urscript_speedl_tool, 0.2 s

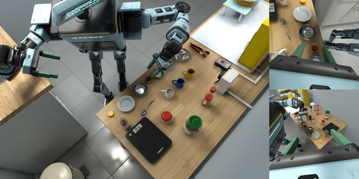R -395 652 504, 86 51 7, 19 -17 -97, 110. L 29 963 671, -60 77 -23, -34 1 94, 58. Camera 1877, -7 87 49, 100 8 0

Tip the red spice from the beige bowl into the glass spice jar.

speedl(in_tool([0.000, 0.000, 0.000, 0.00, 0.00, 0.00]), a=5) # right
rq_move(0) # right
speedl(in_tool([-0.030, 0.044, 0.168, -0.20, -0.14, 0.23]), a=5) # left
rq_move(121) # left
